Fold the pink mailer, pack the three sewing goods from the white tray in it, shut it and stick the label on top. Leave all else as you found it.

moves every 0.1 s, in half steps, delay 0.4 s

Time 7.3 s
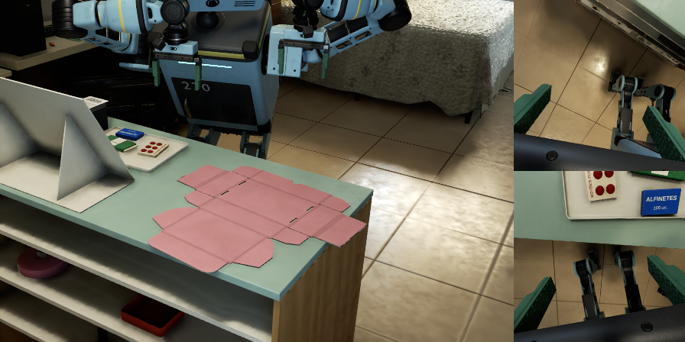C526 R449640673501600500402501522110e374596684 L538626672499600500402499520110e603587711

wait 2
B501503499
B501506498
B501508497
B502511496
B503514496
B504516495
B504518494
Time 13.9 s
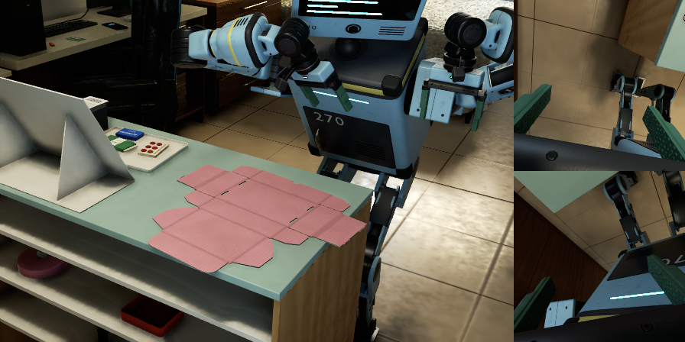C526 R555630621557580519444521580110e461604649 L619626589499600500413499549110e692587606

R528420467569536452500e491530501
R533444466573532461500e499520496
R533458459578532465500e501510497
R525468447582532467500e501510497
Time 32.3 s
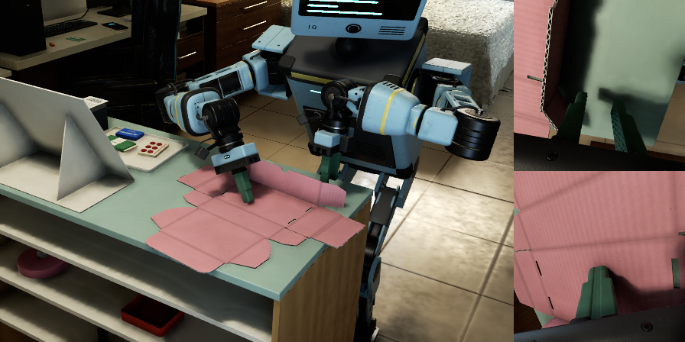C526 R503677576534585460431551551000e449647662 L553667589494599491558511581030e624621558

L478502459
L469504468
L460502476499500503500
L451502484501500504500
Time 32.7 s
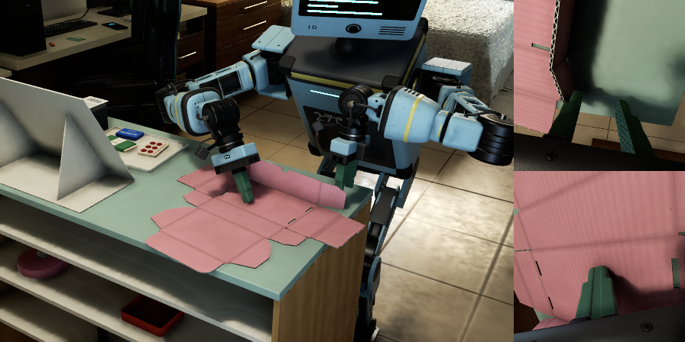C526 R503677576534585460431551551000e449647662 L559668580493599491558511581040e635623558

L448502498504500507500e462496501
L449502510506500508491
L454500518506500508500
L459500525507502510481
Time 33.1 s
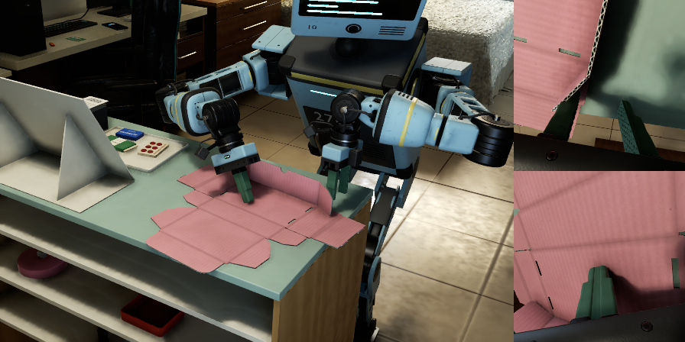C526 R503677576534585460431551551000e449647662 L553668573494599492558510581046e631624558

L470500527506502508500
L480500528506502508487
L488500525
L494500521502500503488
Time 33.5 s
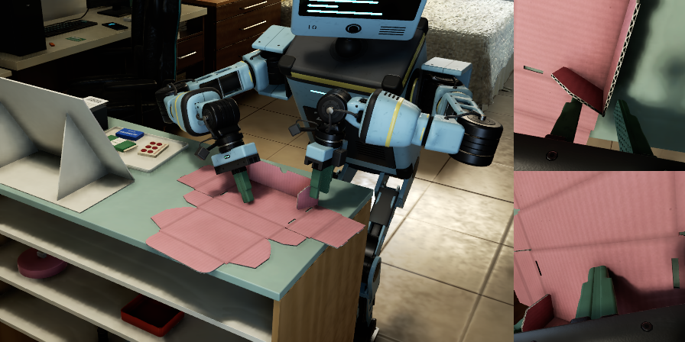C526 R503677576534585460431551551000e449647662 L544668574489599495557511581037e623624558

L496500512
hold
hold
R501480502
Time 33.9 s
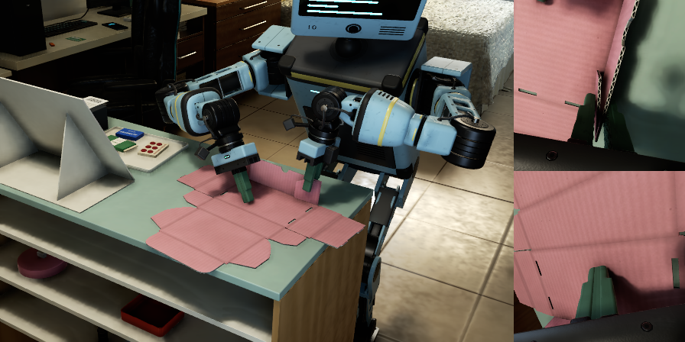C526 R503677576534585460431551551000e449647662 L538668580484599499557511581012e620625558

R496436505505498504500 L503500501
R482408509507490510500e499438481 L521500481502496499500
R472420519511484517500e498434487 L539500462500488500500
R481444537513486520500 L550502452500484500500
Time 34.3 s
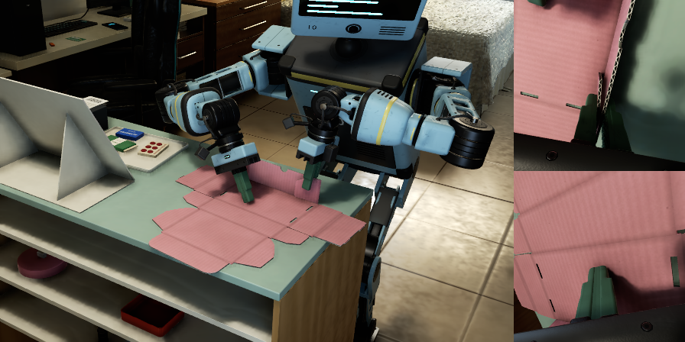C526 R503677576534585461431551551000e449647662 L538668582482598498556512582008e620625558

R502468557514488522500 L547502455500484500500
R529490577514494522500 L528508474500490500500
R549504588513498523500 L511512491
R556510592513500523500 L502514499
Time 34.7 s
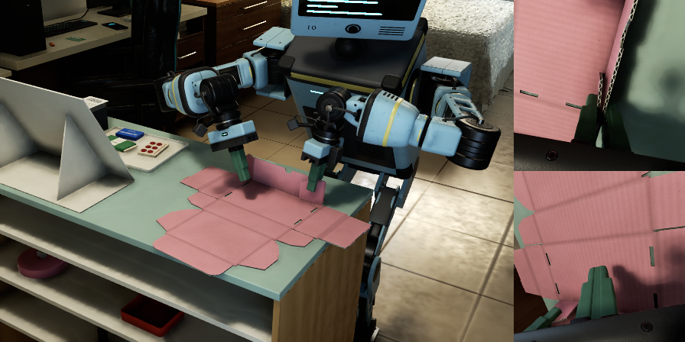C526 R500664577531589466426545550000e449637659 L541668580483599499555510583007e625626558

R555510586512500521500e512478482
R535508553509500513500e508480487
R514504517
hold
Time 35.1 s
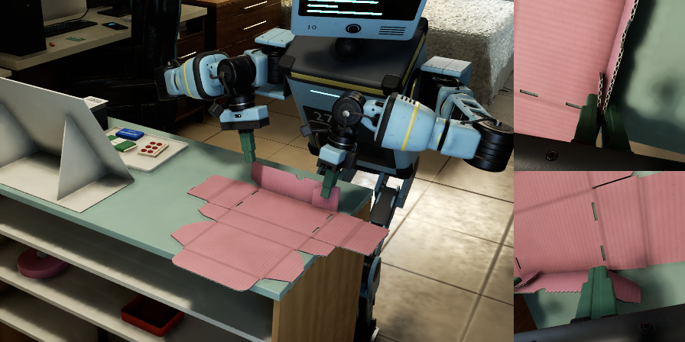C526 R503658591519596477417528548000e449631659 L548668572482598497547511587007e633627558

hold
hold
hold
R501500497
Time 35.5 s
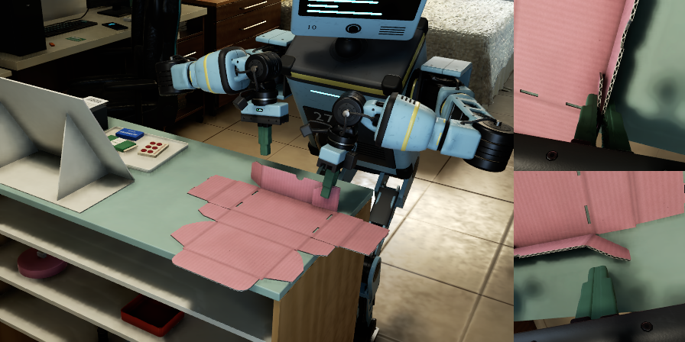C526 R512659606506598483414514549000e450627657 L548668572482598497547511587007e633627558

hold
R501500497
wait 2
R506536506500504500500
R506566513500506500500
R483556511
R458528502
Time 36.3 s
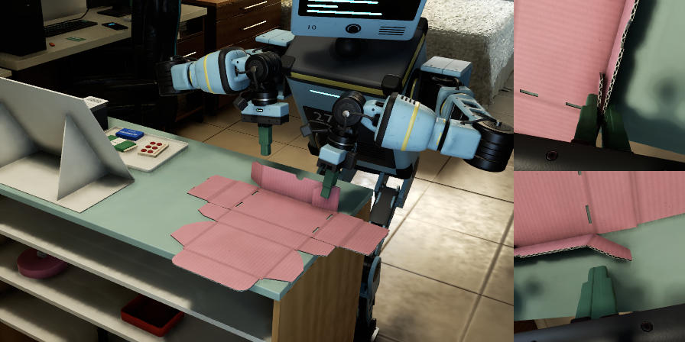C526 R512659605507598484414514549000e450627657 L548668572482598497547511587007e633627558

R447510485
R447502468
R458500456
R471500449
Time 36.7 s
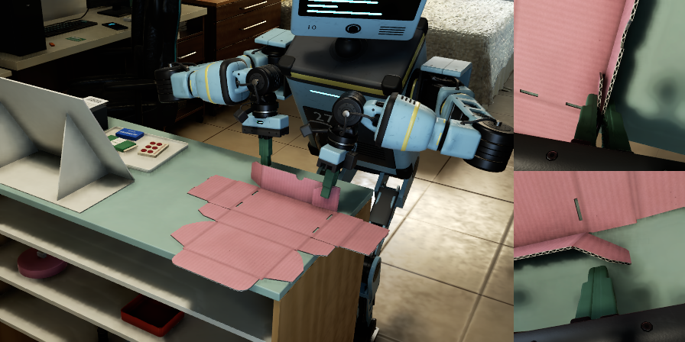C526 R512669607506598484416514552000e449633659 L548668572482598497547511587007e633627558

R490500442
R508500437
R527500443e529490454
R541500456
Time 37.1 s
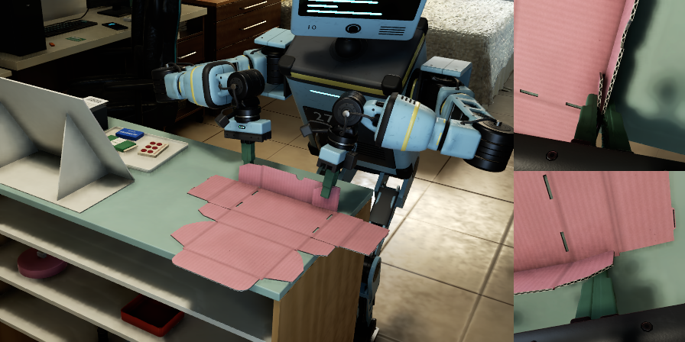C526 R502670603507598484415514552000e446634663 L548668572482598497547511587007e633627558

R550500474
R554500488
R555502507
R549502520
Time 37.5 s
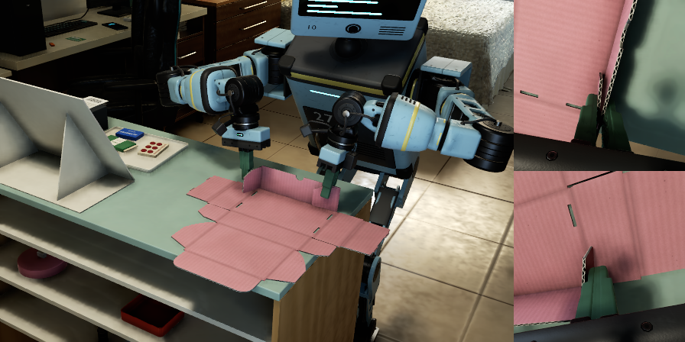C526 R502670590507598484415514552000e451633655 L548668572482598497547511588007e633627558

R531502518
hold
hold
hold
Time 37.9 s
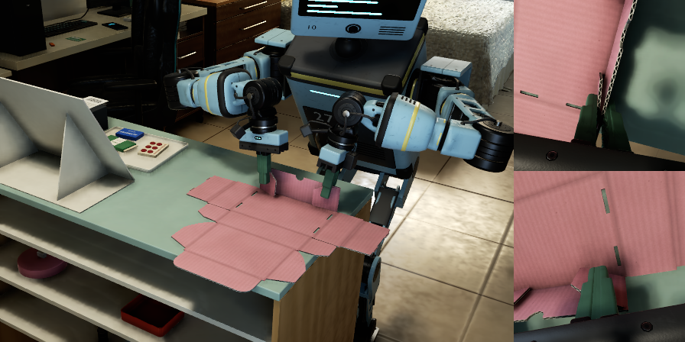C526 R513670587506598484416514552000e457633648 L548668572482598497547511588007e633627558

R477502487
R455500475
R443500483
R445502500
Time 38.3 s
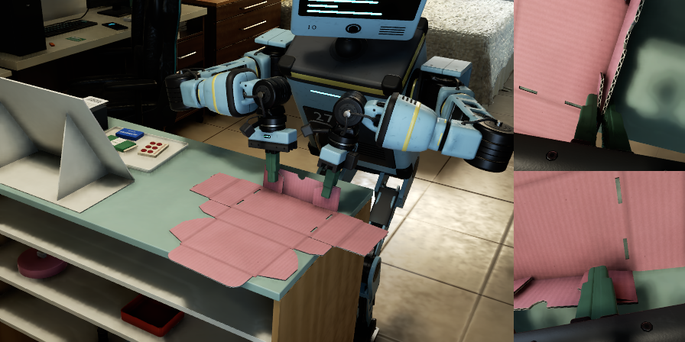C526 R517670589506598483416514552000e458633647 L549668572482598498548511587007e633627558

R449502517e471496536 L498506497
R457500529 L499502498499498498512
R468490531 L500500500499502498500
R479482526501500502500 L501500502499506498518e500494500
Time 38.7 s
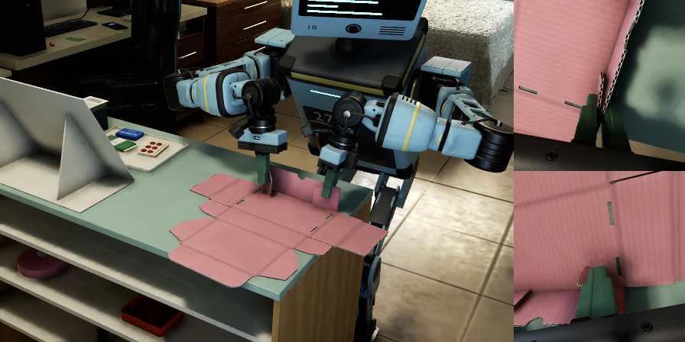C526 R511670586506598484415514552000e456633649 L549668572482598498548511587007e633627558

R479480516502502506500 L506502491498504497500e503492501
R473484503501502509500 L513502479497500495513e506492501
R467488493501500512500 L523502473496500493500
R466490489499500513500 L533502473496498491500
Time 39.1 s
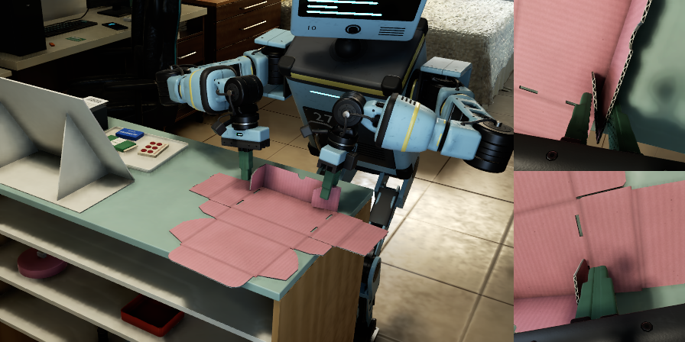C526 R500669591507598483415514552000e450633657 L548668572483599498548510587020e633627558

R468492485499500513500 L541500478495498489500
R468498481499500510500 L546492482493498490500
R472502476500500507500 L538460489496498493500
R472506473499500506500 L526428492498496497493
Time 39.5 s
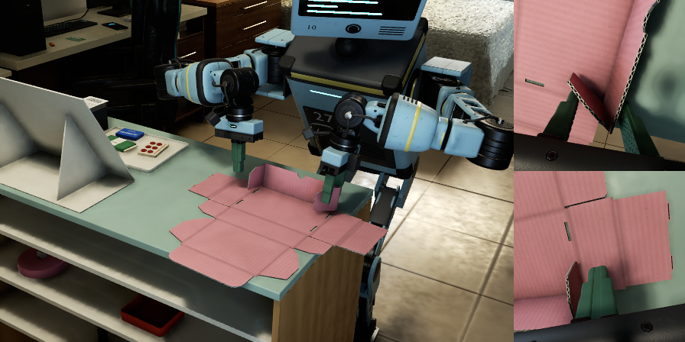C526 R496666593502599484415510552000e449630659 L550668569485599496550511586046e634625558

R474510472499500506500 L511440488499486498500
R474512472499500506500 L503470479499472503492e499480503
R475510469499500506500 L497492471499466506500e504488502
R475508469499500506500 L498498468499464506492
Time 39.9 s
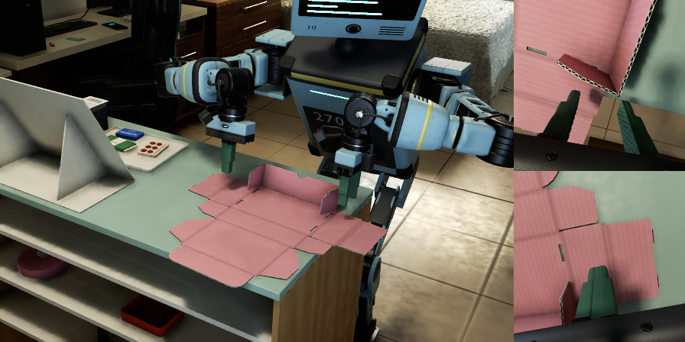C526 R488665589493598484415503552000e449628658 L560665565493599492549511586046e640623559

R475508469499500506500 L496500469499462506500
R474512472498500504500 L497500471499462506493
R474510472498500504500 L497500471499462506500
R474510472499500506500 L499500469500462507493
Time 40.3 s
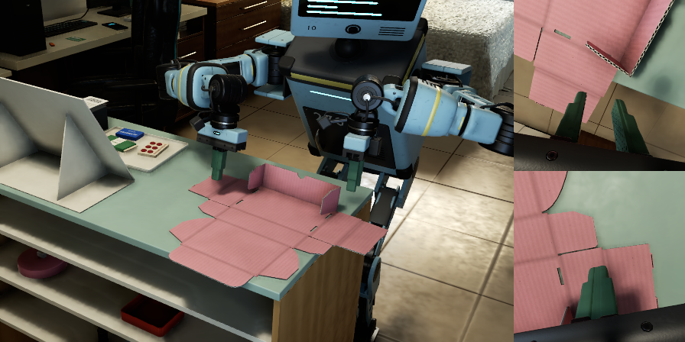C526 R483667583490598483415500552000e451629656 L562656561493599490537511592032e641618559

R476508471499500506500e510494486 L499500469500464507500
R477508472 L498500468499464506490
R483504482499500503500 L496500469499462506500
L496502469499462506500e493496500
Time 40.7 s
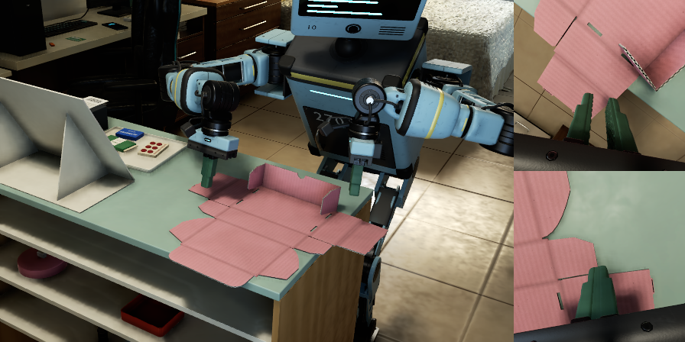C526 R476669576486597482415497552000e452629654 L561656554492599488505513599017e641619559

L494508466499464506500e494500499
L490514463497464507500e492504498
L487522463497462507500e489508498
L485520462498464508500
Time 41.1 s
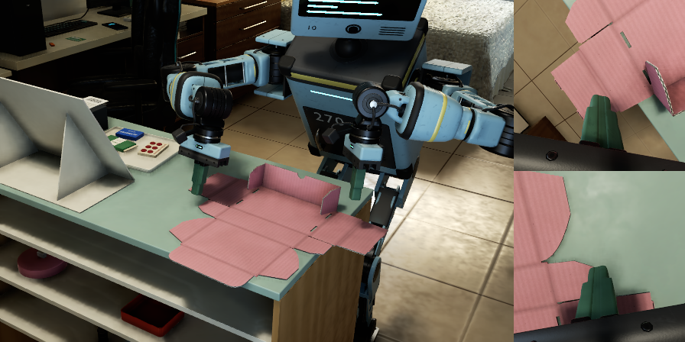C526 R471671571484597482415495552000e454629651 L560656547491599486477512597000e641619559

L485526462498464508500
L485524459497464507500
L485524462497464507500
L485524462497462507500
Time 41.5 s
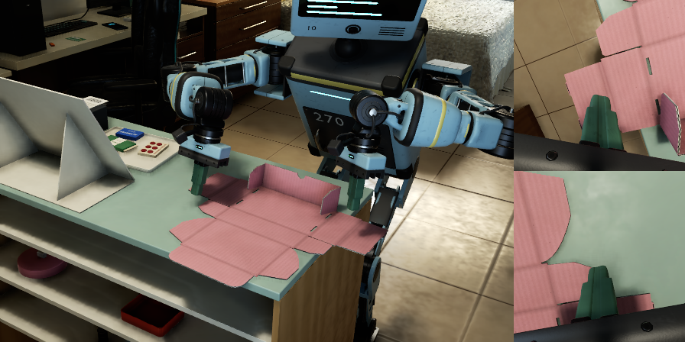C526 R471670571483597482415495552000e454628651 L558658539491598483450511586000e639620559

L486524461497462507500
L487524463497466507500
L492514477498480504500
hold
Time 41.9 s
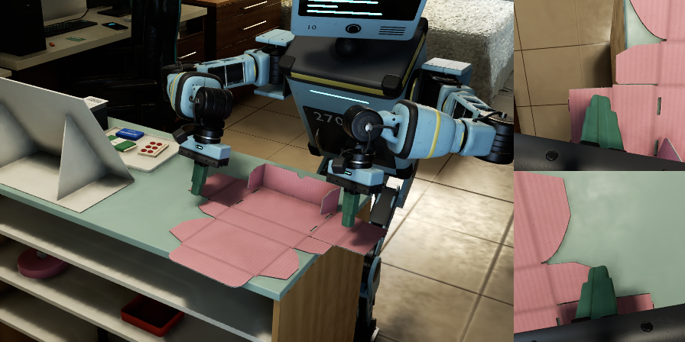C526 R471671571483597482415495552000e454628651 L555664531491598480428508569000e635623558

hold
hold
hold
hold
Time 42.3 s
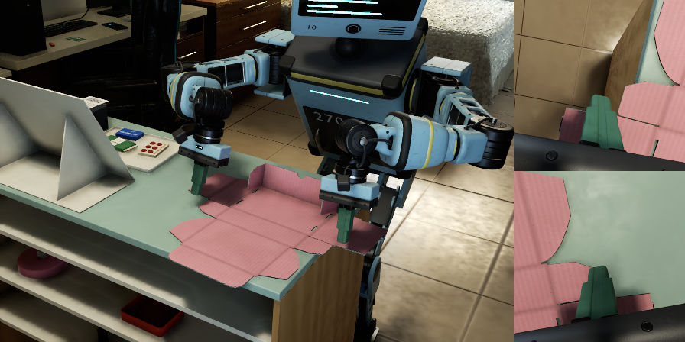C526 R471671571483597482415495552000e454628651 L553669524493597477414506551000e630625558

hold
R499500503
hold
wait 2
R499522510500502500500 L483520499501504502500
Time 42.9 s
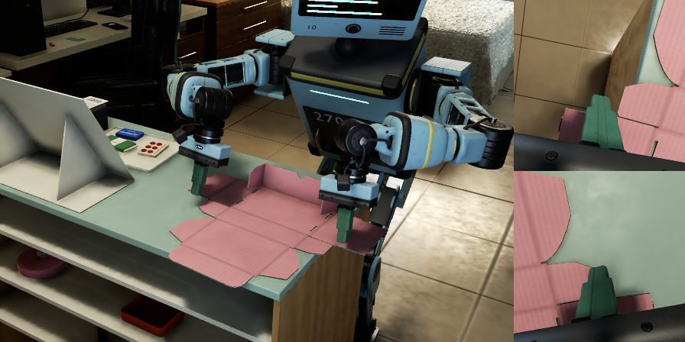C526 R472671571483597482415495552000e454628651 L553668523493597477414506550000e630625558

R498544518500504500500 L466540499501508502500e473512499
R496544515 L473546499
R497530507 L490534499
R503514501 L500518500
hold
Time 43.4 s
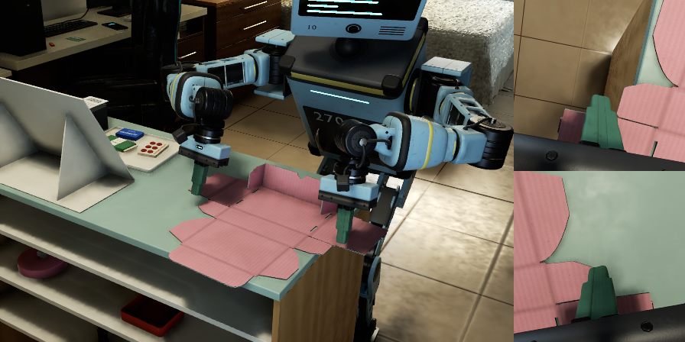C526 R472672572483597482415495552000e454629652 L551670523492597477414505551000e629626558

L500502500
hold
L500500500
R508506497502502499500 L497502502
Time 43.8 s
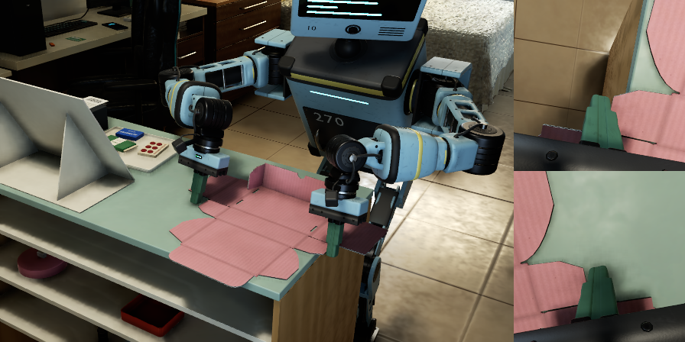C526 R471678574482597482416495554000e452633654 L548677523491597477416505553000e627629558

R514504496 L491502504
R519502492 L487502506
R516502492 L488500508
R512498492499500498500 L490496507
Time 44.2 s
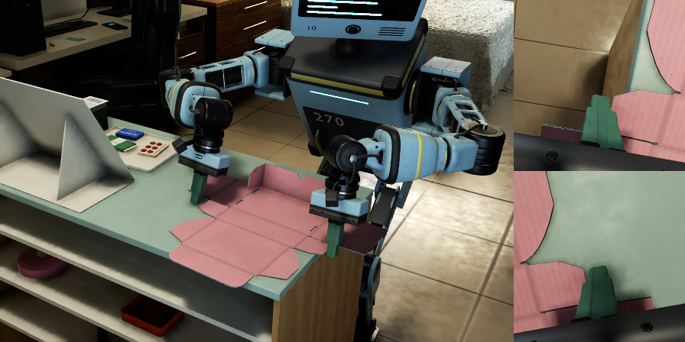C526 R471678574482597482416495554000e452633654 L548677523491597477415505553000e627629558

R512496492 L490492507
R513488494 L490488507
R513482494 L488484508
R514478493 L487478509
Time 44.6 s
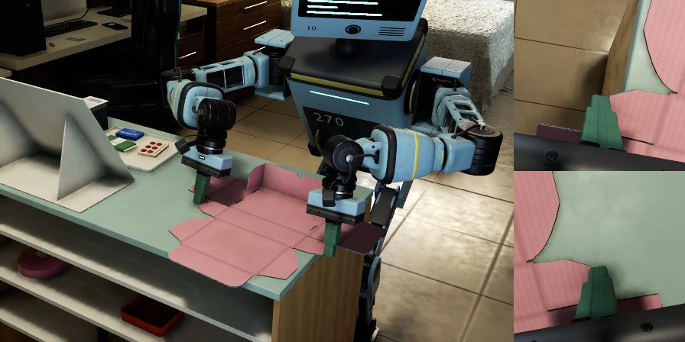C526 R472678573482597483417494555000e454633652 L547678524492597477415505553000e625629558

R516476492e506482494 L485476510501502502500
R518474491 L483474511
R521474488 L482474512
R521478488 L482480512
